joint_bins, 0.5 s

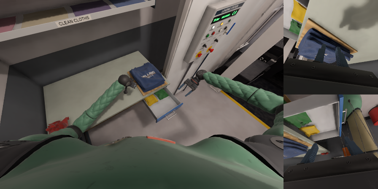R joints 40 61 -66 90 112 -78 -107, 620 -392 914, -37 60 -71, -85 -53 0, 80. L joints 15 26 -37 114 23 -78 12, 683 75 942, 45 -25 -85, 53 85 3, 30. Torso joints 920. Base. Head 0 58. Camera 131 -4 1664, 52 0 -85, 0 -100 0

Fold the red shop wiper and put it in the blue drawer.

128 128 128 128 128 128 128 185 105 119 174 121 131 114 105 70 128 128 128 128 128 128
